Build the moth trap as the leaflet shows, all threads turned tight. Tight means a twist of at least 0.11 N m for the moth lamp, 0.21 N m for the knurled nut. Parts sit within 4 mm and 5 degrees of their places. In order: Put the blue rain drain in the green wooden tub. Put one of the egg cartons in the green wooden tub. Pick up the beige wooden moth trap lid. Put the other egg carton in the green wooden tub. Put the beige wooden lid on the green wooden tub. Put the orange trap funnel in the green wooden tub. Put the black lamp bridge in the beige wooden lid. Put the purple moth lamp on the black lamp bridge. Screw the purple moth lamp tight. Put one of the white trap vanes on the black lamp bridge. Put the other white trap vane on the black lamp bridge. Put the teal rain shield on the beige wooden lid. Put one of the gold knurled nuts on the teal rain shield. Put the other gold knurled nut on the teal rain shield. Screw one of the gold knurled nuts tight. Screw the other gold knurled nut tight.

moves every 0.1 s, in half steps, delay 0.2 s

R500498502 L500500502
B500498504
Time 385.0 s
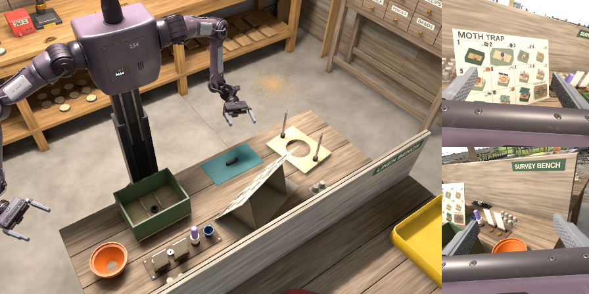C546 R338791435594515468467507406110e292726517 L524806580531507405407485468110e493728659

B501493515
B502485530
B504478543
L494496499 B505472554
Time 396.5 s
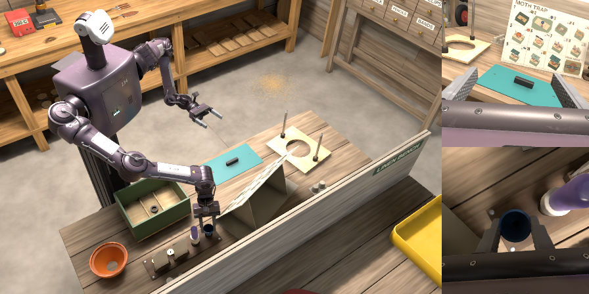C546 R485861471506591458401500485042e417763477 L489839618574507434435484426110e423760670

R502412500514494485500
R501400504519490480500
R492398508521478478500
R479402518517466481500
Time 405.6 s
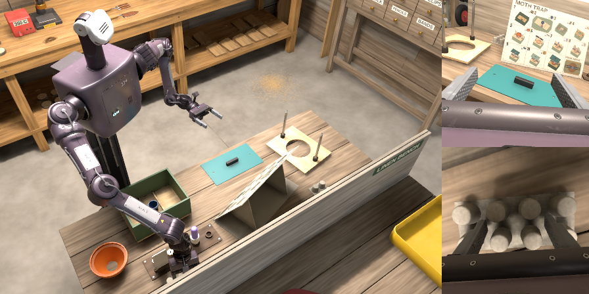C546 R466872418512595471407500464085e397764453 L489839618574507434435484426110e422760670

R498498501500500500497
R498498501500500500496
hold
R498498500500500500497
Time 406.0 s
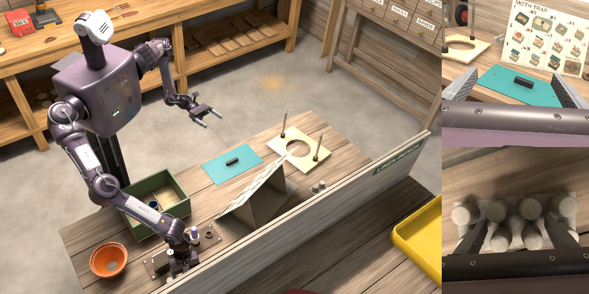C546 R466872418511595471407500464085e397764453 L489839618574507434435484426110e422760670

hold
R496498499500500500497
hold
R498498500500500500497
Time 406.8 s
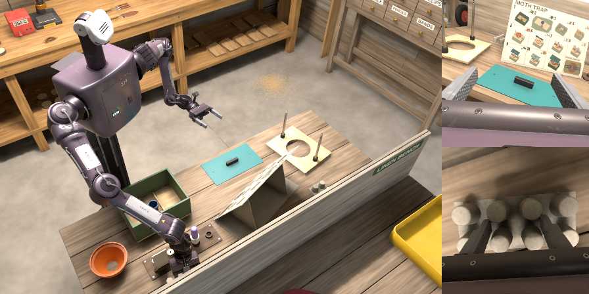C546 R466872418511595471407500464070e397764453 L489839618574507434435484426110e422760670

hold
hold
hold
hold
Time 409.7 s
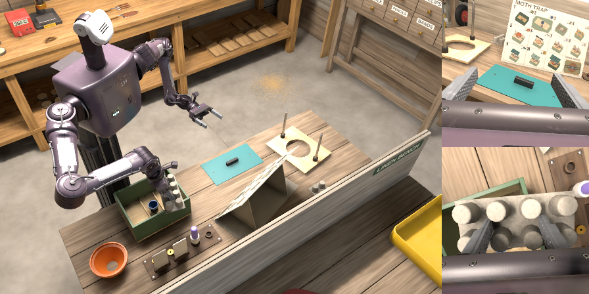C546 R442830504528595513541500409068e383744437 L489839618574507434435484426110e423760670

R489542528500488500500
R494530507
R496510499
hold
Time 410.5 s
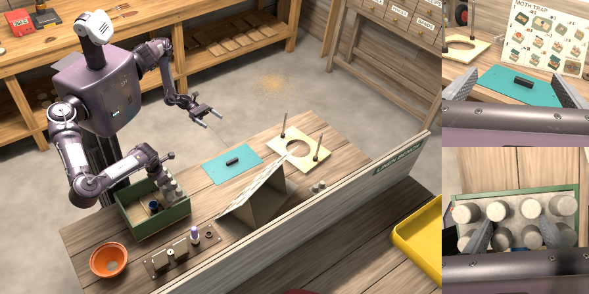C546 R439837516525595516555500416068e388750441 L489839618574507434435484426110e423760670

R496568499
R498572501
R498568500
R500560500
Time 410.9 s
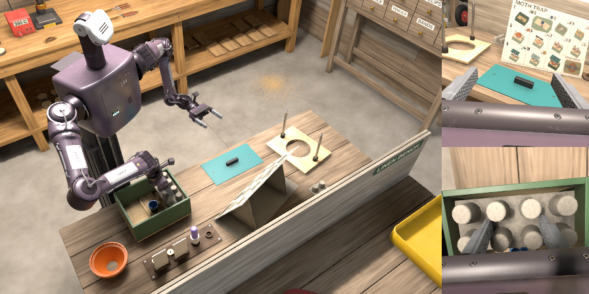C546 R438848516525595517555501416068e386755441 L489839618574507434435485426110e423760670

R501550502e511520515
R501540502
R502530500
R498528500
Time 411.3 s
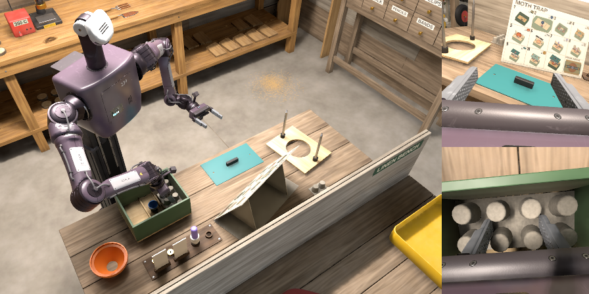C546 R438861516525595517555501416068e387761444 L489839618574507434435484426110e423760670

R496526499
R496514499
R498504500
hold
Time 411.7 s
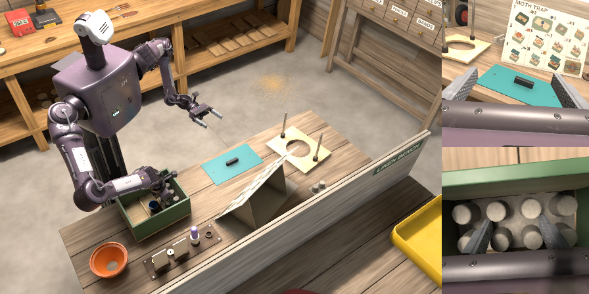C546 R439868516525595517555501416068e387764446 L489839618574507434435484426110e423760670

hold
R498500500500500500517
hold
hold
hold
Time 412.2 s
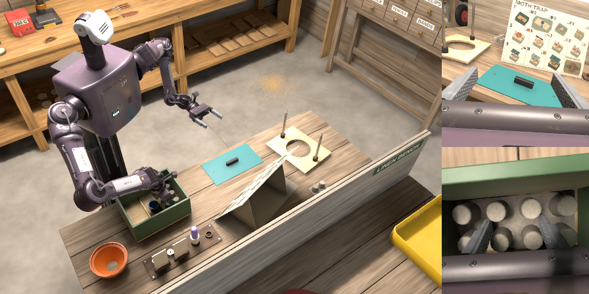C546 R439869516526595517555500416068e387764447 L489839618574507434435484426110e423760670

hold
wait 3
R498470500
R498442500
R498420500
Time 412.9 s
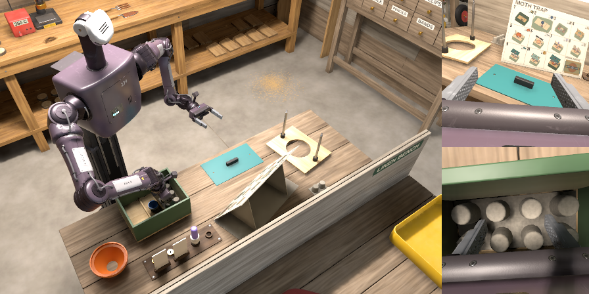C546 R439868516525595517555500416085e387763446 L489839618574507434435484426110e423760670

R496408499
R499400498
R504404499500502500497
R527422492495504495496
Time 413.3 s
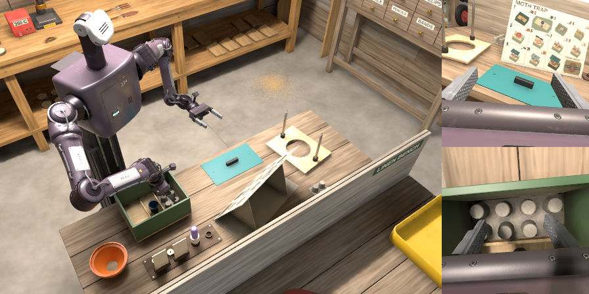C546 R438853516526595517555500416085e386757443 L489839618574507434435484426110e423760670

R551442485490506489500
R571460479487508487500e543472516
R584470476485510486500
R588474475487510487497
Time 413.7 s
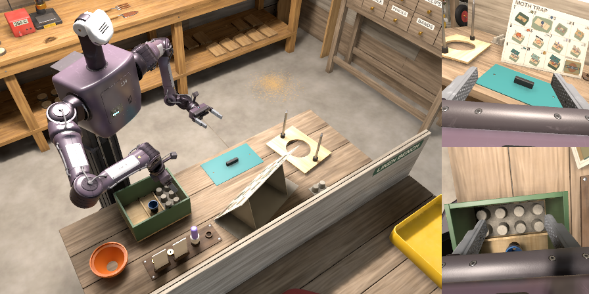C546 R444835515530594513553495415085e389750441 L489839618574507434435484426110e423760670

R586474477490508489500
R577476479496506493497
R568478483499504496500
R553484486499502498497
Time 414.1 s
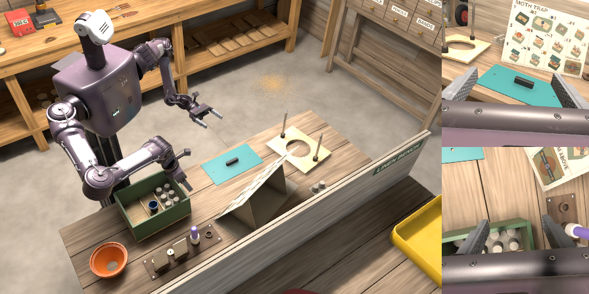C546 R466829509539592501545482413075e400745447 L489839618574507434435484426110e423760670

R535488490
R516492493500500498497
hold
R496500499500500498497
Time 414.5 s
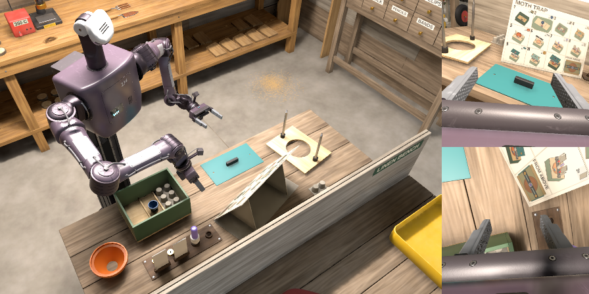C546 R476826506540592500544481412072e403743449 L489839618574507434435484426110e423760670

hold
R498500500500502500497
R498498500
R498498500500500500497
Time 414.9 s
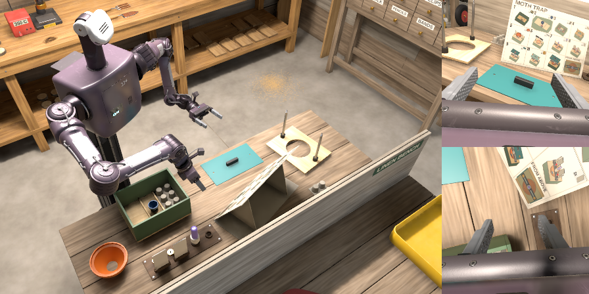C546 R476826506541591500543481412063e403743449 L489839618574507434435484426110e423760670

hold
R496498499500500500497
hold
R498498500500500500497
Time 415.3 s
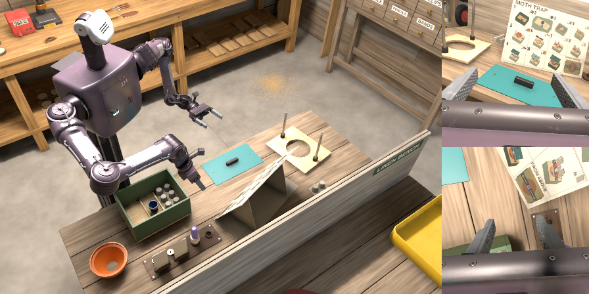C546 R477826506541591500543481412057e403743449 L489839618574507434435484426110e423760670

B502503501
R498500500500500500497 B507509503
B513517506
R501502502500500500497 B519524509
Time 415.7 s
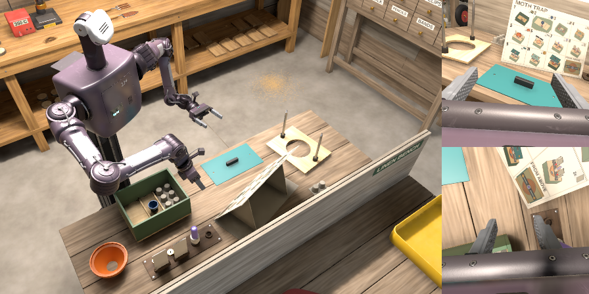C546 R477826506541591500543481412051e406743450 L489839618575507434435485425110e424760671

B524531511
R501500502500500500497 B528537513
B532542516
R498498501498500500497 B535546517
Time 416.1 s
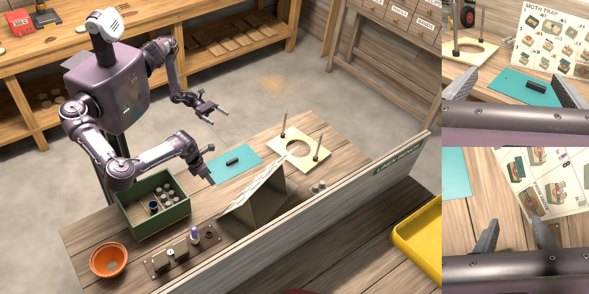C546 R490826513541591501545481413048e418744454 L499839625576507436437485424110e432760676

B538550518
R498498500500500500497 B540552519
B541554520
B541555521
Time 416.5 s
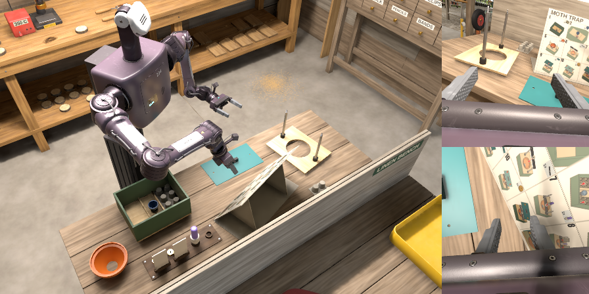C546 R515826529541591503549480415042e447743467 L519839641579507440441485421110e449760688

B541554520
B539552519
B537549518
B535546517
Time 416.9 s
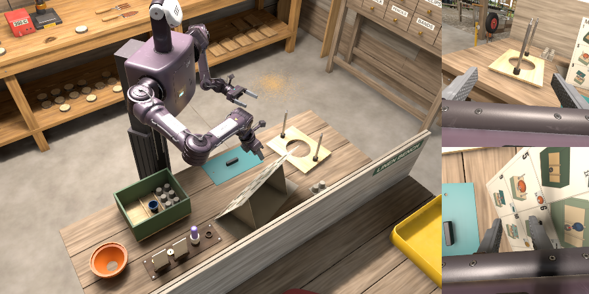C546 R546826549540591505555481419039e481743482 L543839662583507445446484417110e469760704

B532541516
B528536514
R496498499 B523530511
B518524508
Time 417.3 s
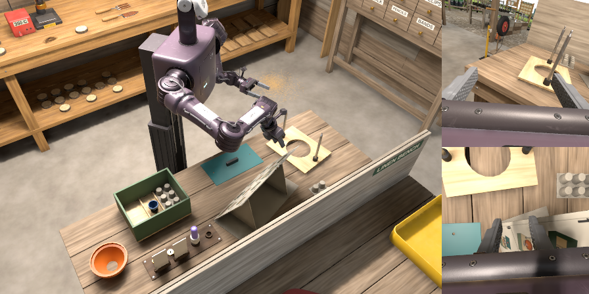C546 R570826568540591508559481422039e508743497 L561839680586507449450484415110e485760719

B512516506
B507508503
hold
hold
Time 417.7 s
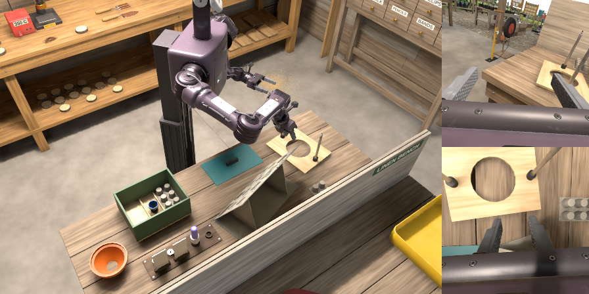C546 R583826579540591509561481423039e523743506 L570839690587507451453484413110e494760727

hold
hold
hold
hold
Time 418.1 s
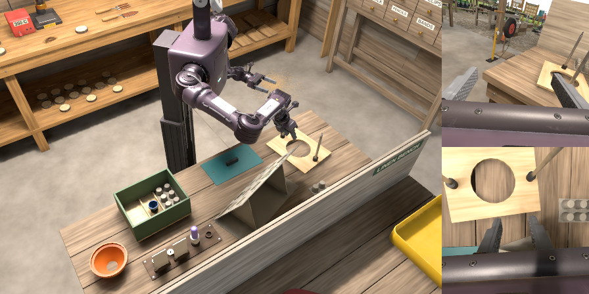C546 R582826578540591509561481423039e524743507 L570839690587507451453485413110e494760727

hold
hold
R517476498
R543454502
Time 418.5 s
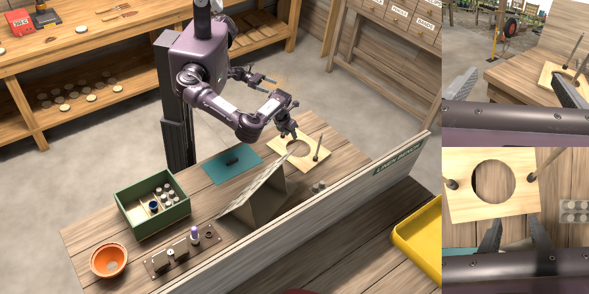C546 R583826579540591509561481423039e524743507 L571839690587507452453484413110e494760727

R565444503502502499500
R579448504504502499500
R591462505506500501500
R596480504508498502500
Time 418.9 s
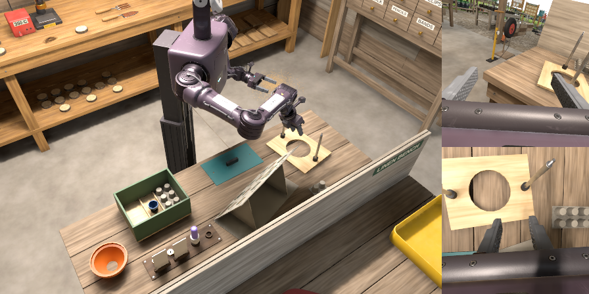C546 R592818579540591509561481423039e527740510 L571839690587507452453484413110e494760727

R595498506514496503500
R585514505517494506500
R554530504519494508500
R522536503517494508500
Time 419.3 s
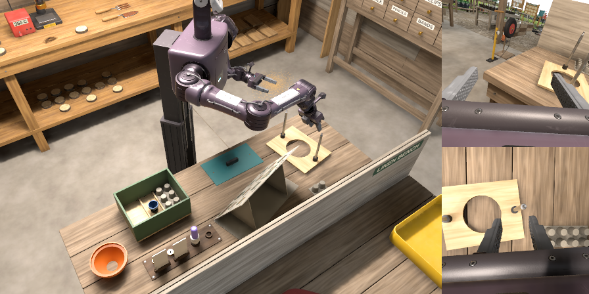C546 R613814580538591516562488422039e533738519 L571839690587507452453484413110e494760727

R502526500511494505500
R496508499504498499500
hold
hold
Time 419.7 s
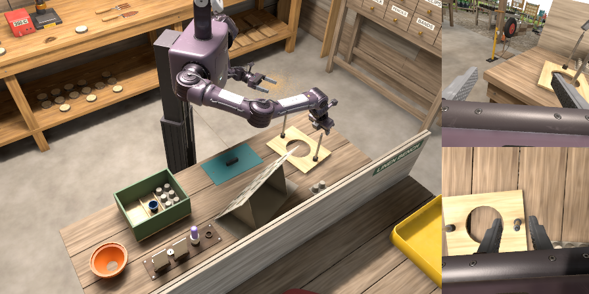C546 R621820581532591528566500425039e535742525 L571839690587507452453484413110e494760727

R500530498500500500500
R500560498
R498568500
R498558500500500500500
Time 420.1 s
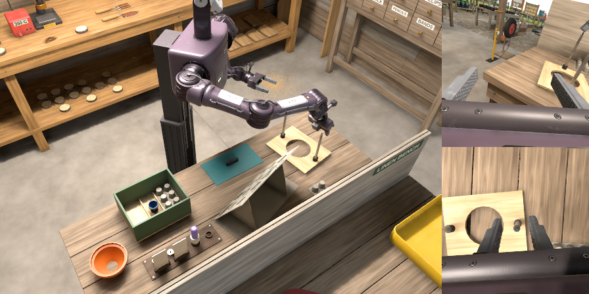C546 R621825581532590528566500425039e535745527 L571839690587507451453484413110e494760727

R498548500
R496538499
R496522499 L498498500
hold
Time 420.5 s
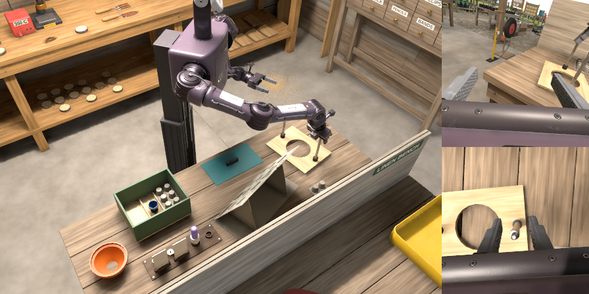C546 R621836581532591528566500425039e535749530 L571839690587507452453484413110e494760727

hold
R497498497500500500461
hold
hold
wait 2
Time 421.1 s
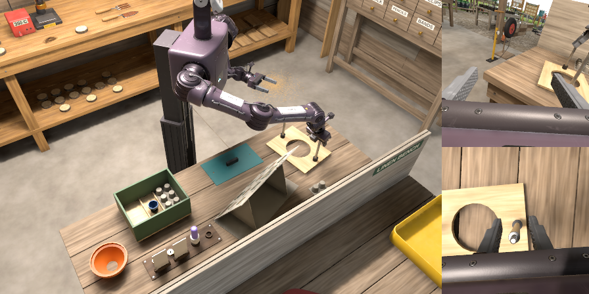C546 R621839581532591528566500425039e535751532 L571839690587507451453484413110e494760727

hold
hold
hold
hold
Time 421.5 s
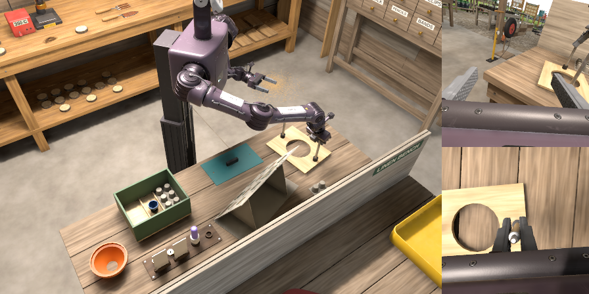C546 R621839581532591528566500425012e535751532 L571839690587507451453484413110e494760727

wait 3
R496496499
hold
hold
R496476499 L507502504501492506475
R496454499 L516504510501482515500
R500432498 L522506513499476522500
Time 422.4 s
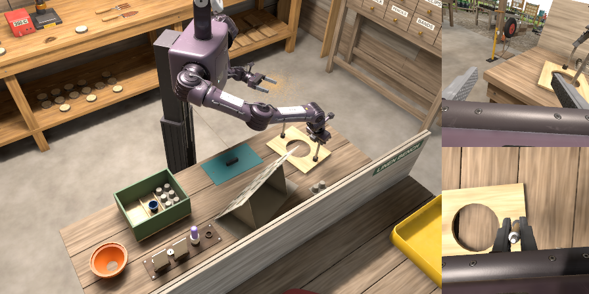C546 R621839581532591528566500425012e535751531 L571839690587507452453484413110e494760727

R501420494503502503500 L525508516500472525500
R508406494502506500500 L527510517500472527500
R510400492502506500500 L527512517500472527500e540468511
R509398490504506501500 L525512518500470527500e557468509
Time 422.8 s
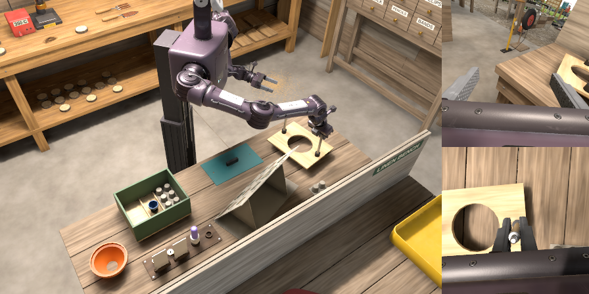C546 R622824581532591527565499424012e535742527 L577841694592523469474478406092e500753730

R505396489504506501500 L525510518500470527500e567468505
R497396487502508500500 L525508518502470527500e569462502
R487398487502508500500 L525510518502470527500e568462497
R475402486502508500500 L523510518500470527500e563462494
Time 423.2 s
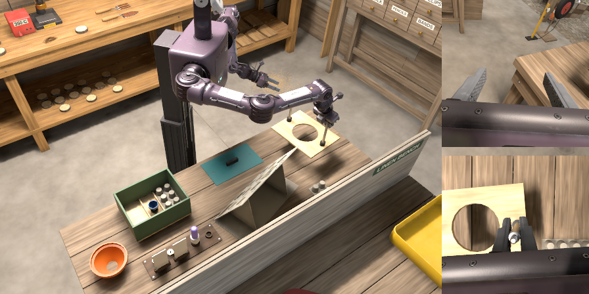C546 R624805579534591526562499422012e536734525 L582844697591540487497475403085e509748732

R465404484503506503500 L522510520500470527500
R457406482504506501500e479444468 L521510517500472527500
R451408482502506500500e472426469 L521508517500470527500
R449414482501506502500e467422474 L523508518498468526500
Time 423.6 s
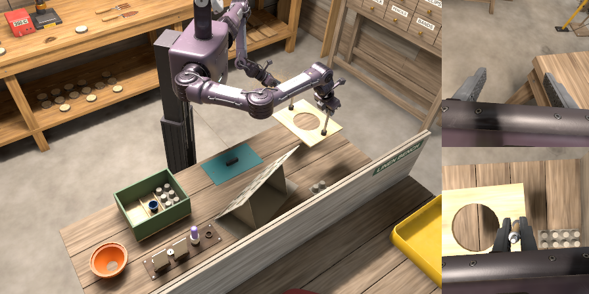C546 R620784576535591523558499418012e533724520 L588847702581558506523478405085e523739731

R455420483501506502500e469430483 L523508518496466526500
R464438487e474450488 L526510520494462525500
R473454492502502500500e481466494 L528510523493458523500
R485476494 L528510523491452521500
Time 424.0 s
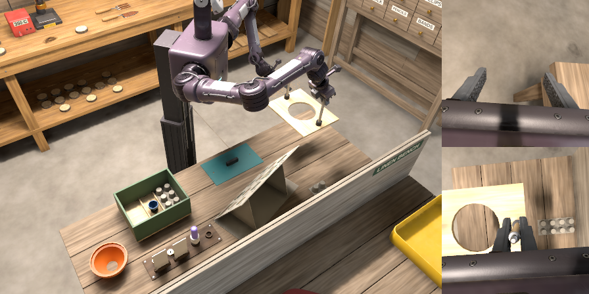C546 R609764572536591522553499415012e524706512 L594849706563574525552484416085e530732728

L529510525487448520500e446632494
R496498499 L531512524485446519500
L529512523483444519500
L533512518482442516500
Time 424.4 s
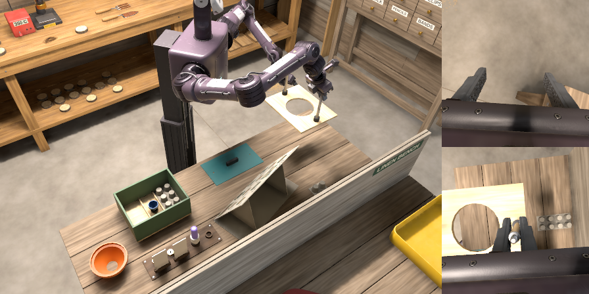C546 R607760571536591521553499415012e523703512 L602851710543582536577487438085e523747729

R497496497505500503500 L533512516484442515500
R496496499 L534512512484444515500
L534508512485448513500
L524506510488458509500
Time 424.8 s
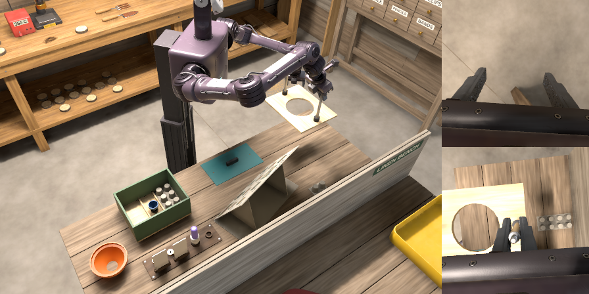C546 R607760571536591522553500415012e523704511 L610854715516591538597492479085e528773715

L515502508492470506500
L505498505497484503500
L500496502
hold
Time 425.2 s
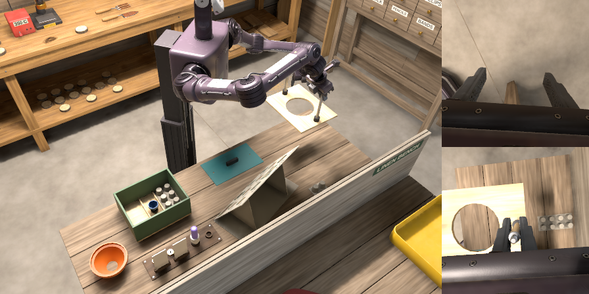C546 R608760571535591522553500415012e523704511 L616857717497595531599500511085e542776702

hold
hold
hold
L496496499
R494498499 L494494499
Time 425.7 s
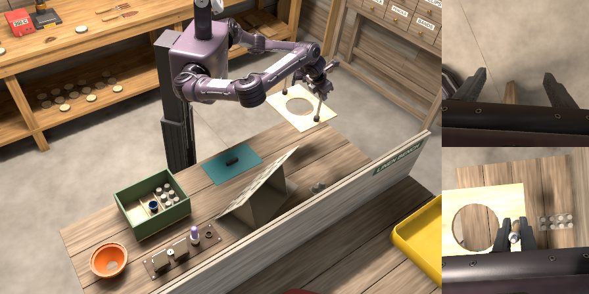C546 R607760571535591522553500415012e523704511 L617857718496595531599500513085e544776702

hold
L494496499
hold
hold
B500500499
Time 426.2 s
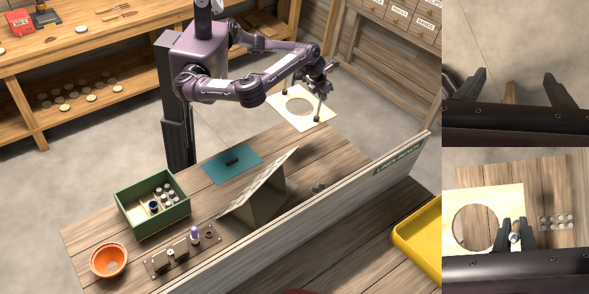C546 R607761571535591522553500415012e523704511 L616856718496595531599500513085e543776702

B500500494
B500500485
B500500476
R495496497 B500500467
B500500459
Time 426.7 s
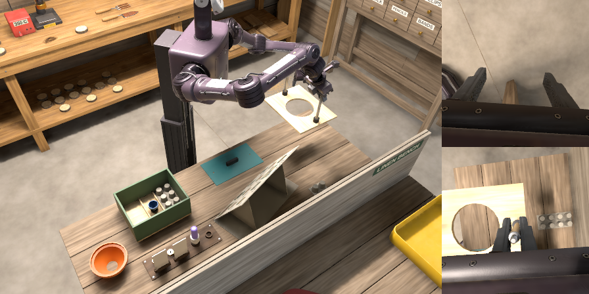C546 R606760569536591521551500414012e521704510 L619856715496595531599500511085e545776700

B499500452
B499500445
B500500439
B500500433
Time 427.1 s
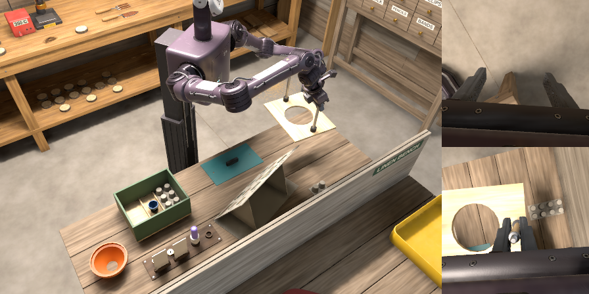C546 R600761552538591517540500409012e508704504 L630856696500595531600500499085e555776690

B500500429
B499500425
B499500422
B499500420
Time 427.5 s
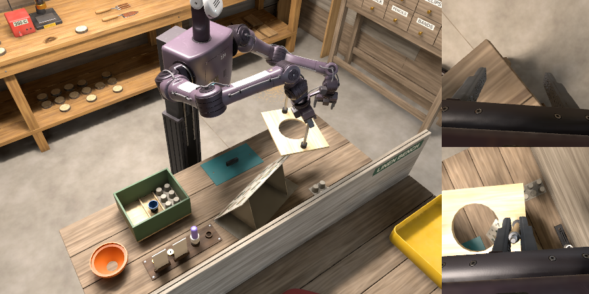C546 R583761523541591508518500402012e479704498 L645856657507595530597500476085e572776665

B500500419
B500500419
B500500420
B499500423
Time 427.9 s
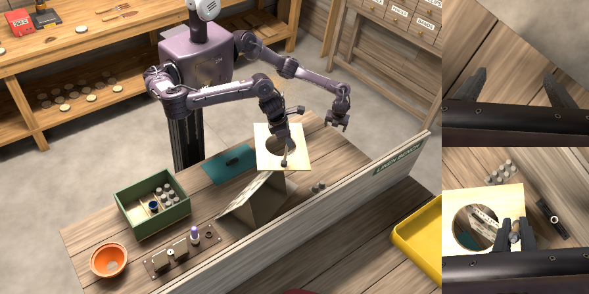C546 R561760501542591499497500400012e458704498 L650856618514595528590500456085e580776645

B499500425
B500500429
B500500434
B500500440
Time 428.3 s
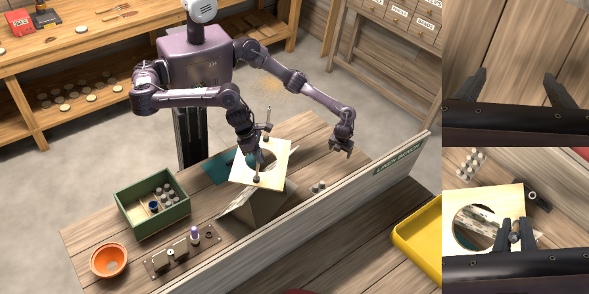C546 R528761480540591488471500404012e425704505 L645856569520595523575500434085e585776611

B499500446
B500500453
B500500461
B500500469
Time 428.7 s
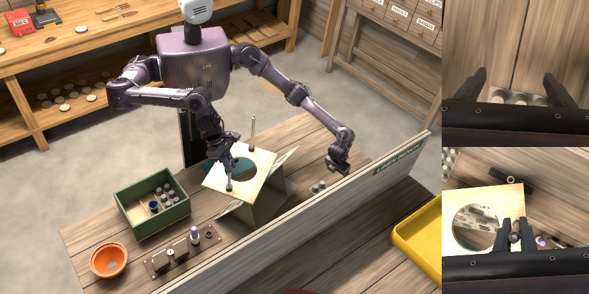C546 R506761472538591482456500410012e411704512 L636856541524595520564500423085e584776595

B499500477
B500500485
hold
hold
